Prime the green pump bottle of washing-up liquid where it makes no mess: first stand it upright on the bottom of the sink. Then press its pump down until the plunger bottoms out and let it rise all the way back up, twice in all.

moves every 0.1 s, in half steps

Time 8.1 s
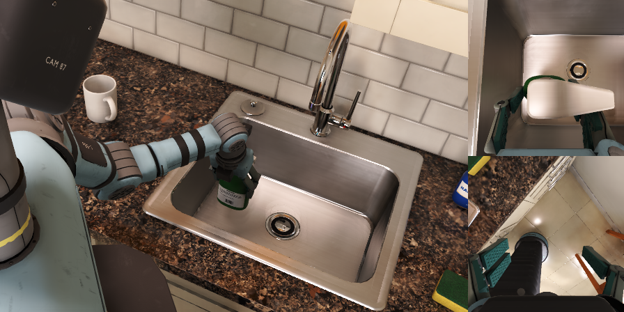C542 R599663319500600500535500406120e546624299 L521720468515593534591501459075e462662415

L496586497
L496566497
L498546498
L498532498
L498522500
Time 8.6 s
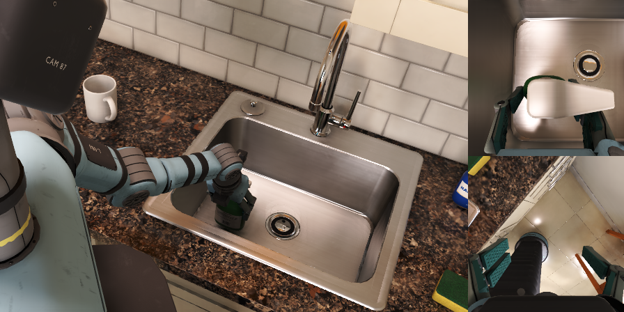C542 R599663319500600500535500406120e546624299 L521738467515593534591500459075e468662413

L496520499
L498510500
L498506498500500500500
hold
hold
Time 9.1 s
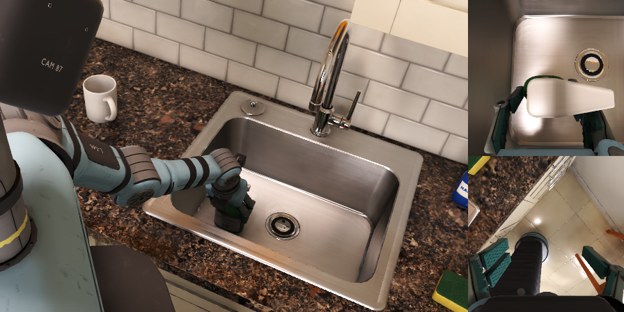C542 R599663319500600500535500406120e546624299 L520740468516592535591500459075e470661413

L498506500498500500524
hold
hold
hold
hold
